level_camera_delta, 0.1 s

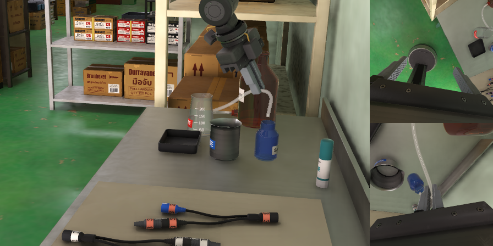R 171 275 1170, 47 88 13, 55 -40 73, 7. L -220 77 1435, 0 100 0, 60 0 -80, 110. Camera 429, 1 30 95, 100 -3 0

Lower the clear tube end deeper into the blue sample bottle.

R502513501500501500497 L500500500
